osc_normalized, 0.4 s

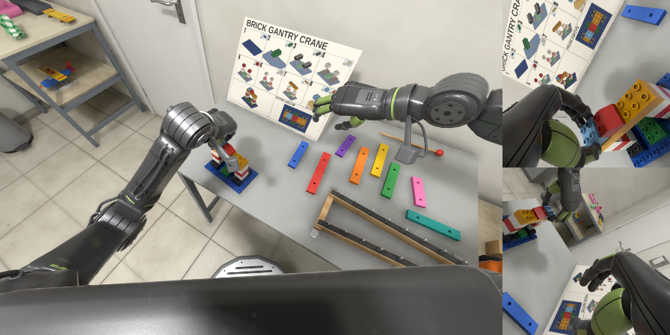R 444 -218 1009, 45 9 -89, 39 88 29, 44, tips 15 17 124, 23 76 125, 6 76 125, -10 40 66, -21 39 60. L 463 70 925, 27 30 -92, -74 67 0, 26, tips 15 -26 124, 24 -67 126, 6 -67 125, -10 -43 56, -22 -42 51. Base. Head -3 57. Camera 91 -5 1359, 54 -3 -84, -5 -100 0

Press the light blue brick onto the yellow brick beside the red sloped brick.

[0.000, 0.000, 0.000, 0.000, 0.000, 0.000, 0.08, 0.000, 0.000, 0.000, 0.000, 0.000, 0.000, 0.000, 0.000, 0.000, 0.000, 0.000, 0.000, 0.000, 0.000, 0.000, -0.002, -0.010, -0.005, 0.000, 0.001, 0.015, 0.77, 0.000, 0.000, 0.000, 0.000, 0.000, 0.000, 0.000, 0.000, 0.000, 0.000, 0.000, 0.000, 0.000, 0.000, 0.000, 0.000, 0.000, 0.000, 0.000, 0.000]
